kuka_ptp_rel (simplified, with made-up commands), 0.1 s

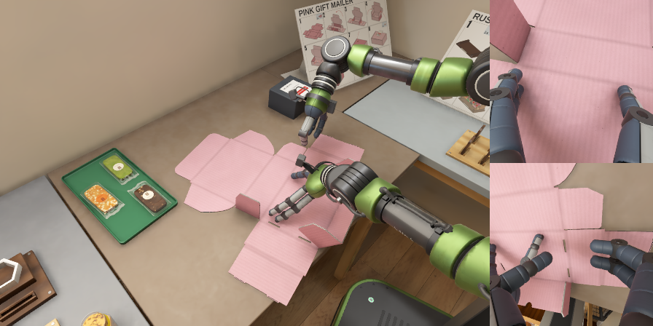R joints 4 9 76 52 -91 84, 511 -133 73, -1 21 -98, 2 -98 -21, 47, tips 0 -33 129, 12 31 131, -12 31 131. L joints -31 -8 81 26 -23 93, 489 28 19, 64 13 -76, 14 -99 -5, 126, tips 0 76 145, 12 -74 147, -12 -75 146. Torso joints 783. Base. Camera 302 547 692, 36 -59 -72, -85 -53 1

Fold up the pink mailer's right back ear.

R: PTP_REL {A1 0.42, A2 2.65, A3 -5.69, A4 0.06, A5 1.56, A6 -2.64}
R: GRIP(46.7)
L: GRIP(118.3)
